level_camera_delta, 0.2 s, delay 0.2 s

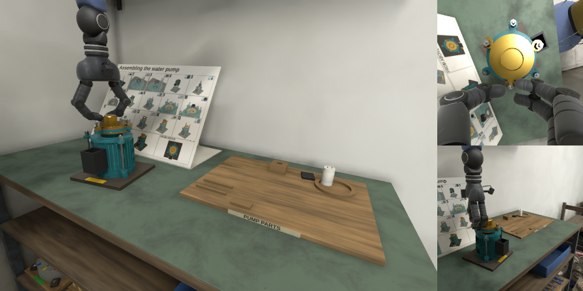R -342 141 659, 0 100 0, -74 0 -68, 14, tips 0 -19 158, 15 17 160, -15 17 160. Base. Camera 303, 1 30 95, 100 -4 0

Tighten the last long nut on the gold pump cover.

R499500501500496500490t500506499i500495499m500495499 B500500500
